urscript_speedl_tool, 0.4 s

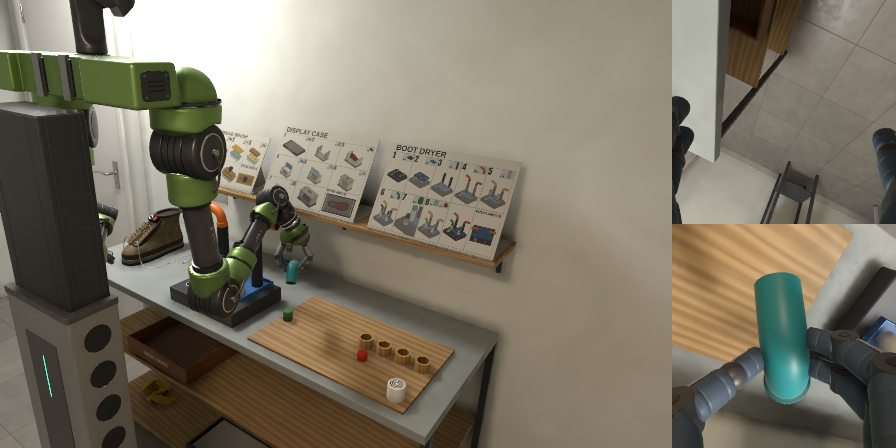R -111 659 1382, -5 99 15, -100 -6 4, 25, tips 0 -21 143, 12 21 146, -12 22 146. L -809 773 1515, -21 90 38, -35 29 -89, 126, tips 0 75 145, 12 -74 147, -12 -74 147. Base. Camera 1700, 1 35 94, 100 -4 0

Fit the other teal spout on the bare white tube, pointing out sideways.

speedl(in_tool([-0.137, 0.202, -0.015, 0.34, 0.77, -1.10]), a=5) # right
rq_move(234) # right
set_thumb([0.000, 0.000, 0.000]) # right
set_index([0.000, 0.000, 0.000]) # right
set_middle([0.000, 0.000, 0.000]) # right
speedl(in_tool([-0.001, 0.000, 0.001, 0.00, 0.00, 0.00]), a=5) # left
rq_move(0) # left
set_thumb([0.000, 0.000, 0.000]) # left
set_index([0.000, 0.000, 0.000]) # left
set_middle([0.000, 0.000, 0.000]) # left
set_base([0.000, 0.000, 0.000])
